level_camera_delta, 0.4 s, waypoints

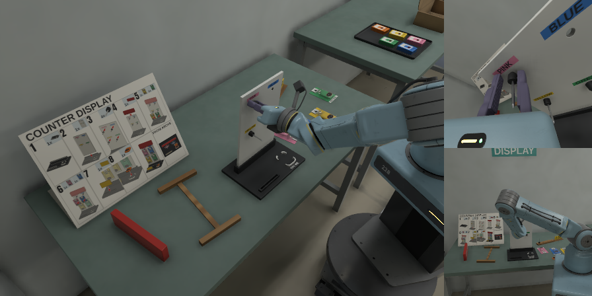R 103 581 761, -72 2 69, 61 50 62, 26. Base. Camera 850, 0 70 71, 100 0 0

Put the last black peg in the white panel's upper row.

R544492469491503487500 B500500500
